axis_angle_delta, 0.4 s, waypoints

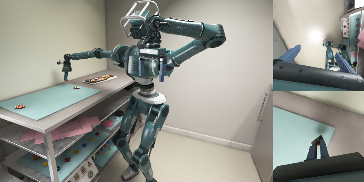R 347 -743 941, 17 -12 -98, -57 -82 0, 11. L 318 375 1179, 0 0 -100, 0 -100 0, 110. Base. Camera 801 833 1335, -62 -71 -32, -76 65 3

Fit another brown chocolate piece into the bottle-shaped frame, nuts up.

right position: -14.9 -1.8 0.9; rotation: 0.00 -0.02 1.00 18.1; gripper: 0.8
left position: 0.0 0.0 0.0
base: 0.0 0.0 0.0
